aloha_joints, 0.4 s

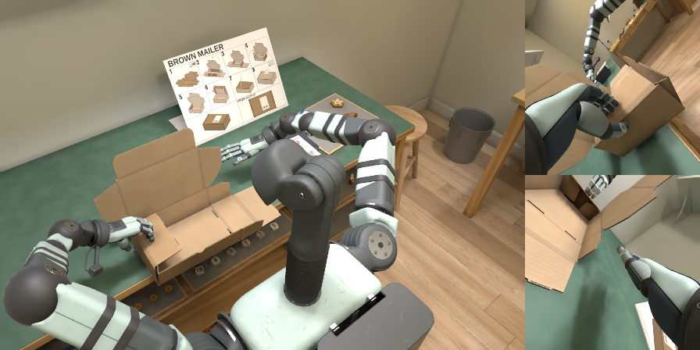R joints 123 49 34 81 -2 -46 -88, 578 -237 852, 14 30 -94, 37 87 33, 25, tips 47 87 62, 22 120 82, 4 129 86, -15 121 81. L joints 143 34 6 101 -35 -47 -78, 466 154 886, 2 -31 -95, -1 95 -31, 32, tips 12 -18 104, 18 -62 106, 4 -62 105, -10 -62 102. Torso joints 564. Base. Camera -223 311 1753, 57 -44 -70, -61 -79 1
[2.497, 0.588, 0.105, 1.766, -0.614, -0.820, -1.360, 0.40, 0.012, -0.018, 0.104, 0.018, -0.062, 0.106, 0.004, -0.062, 0.105, -0.010, -0.062, 0.102, 2.154, 0.864, 0.595, 1.411, -0.043, -0.796, -1.534, 0.30, 0.047, 0.087, 0.062, 0.022, 0.120, 0.082, 0.004, 0.129, 0.086, -0.015, 0.121, 0.081, 0.564, 0.000, 0.000, 0.000]

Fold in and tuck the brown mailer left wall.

[2.483, 0.579, 0.105, 1.764, -0.608, -0.816, -1.364, 0.40, 0.012, -0.017, 0.104, 0.017, -0.058, 0.104, 0.003, -0.067, 0.108, -0.010, -0.062, 0.102, 2.677, 0.929, 0.342, 1.827, 0.332, -0.654, -1.519, 0.31, 0.047, 0.087, 0.062, 0.022, 0.120, 0.081, 0.004, 0.129, 0.086, -0.015, 0.121, 0.081, 0.564, 0.000, 0.000, 0.000]
